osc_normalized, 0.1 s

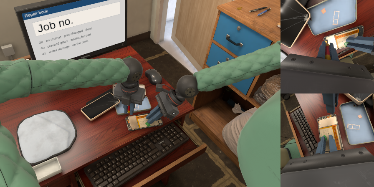R 607 -194 21, 19 65 -74, 96 -29 0, 13. L 662 -125 57, -1 2 -100, -75 -66 0, 13. Base. Camera 95 211 824, 58 -40 -71, -53 -85 4

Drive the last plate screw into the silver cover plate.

[0.000, 0.000, 0.000, 0.000, 0.000, 0.000, 0.76, 0.001, 0.000, 0.006, 0.000, 0.000, 0.264, 1.00, 0.000, 0.000, 0.000]
